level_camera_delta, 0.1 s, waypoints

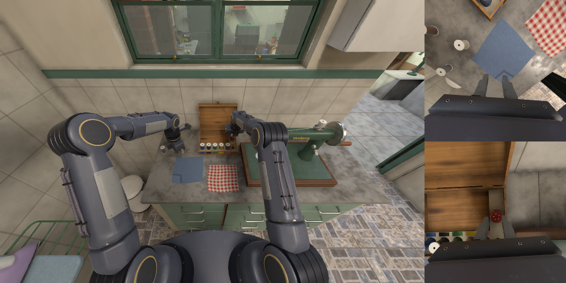R 137 660 683, -2 93 37, 100 0 5, 28. L -183 601 476, 0 100 -1, 61 -1 -79, 31. Base. Camera 740, 0 73 69, 100 0 0

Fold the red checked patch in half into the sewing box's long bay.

R491493478498494500500 L513506494500503500495 B500500499
